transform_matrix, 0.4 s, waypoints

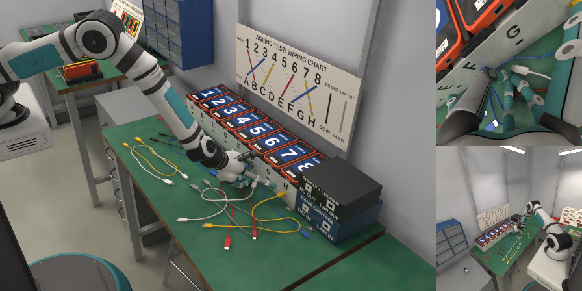R 698 -317 26, 69 1 -72, -72 -1 -69, 4, tips 0 -10 146, 113 -36 129, 6 7 147, -7 8 147, -112 -37 130. Base. Camera 89 -1151 861, 42 71 -57, 86 -52 -1
matrix: 0.010 -0.722 0.692 0.698 -1.000 -0.007 0.007 -0.317 0.000 -0.692 -0.722 0.026; gripper: 0.004; thumb: 0.000 -0.010 0.146; index: 0.113 -0.036 0.129; middle: 0.006 0.007 0.147; ring: -0.007 0.008 0.147; little: -0.112 -0.037 0.130
base: 0.000 0.000 0.000

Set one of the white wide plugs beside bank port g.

matrix: 0.010 -0.721 0.693 0.705 -1.000 -0.008 0.007 -0.323 0.000 -0.693 -0.721 0.018; gripper: 0.000; thumb: 0.000 -0.001 0.147; middle: 0.001 0.001 0.148; ring: 0.000 0.001 0.148; little: -0.113 -0.037 0.129
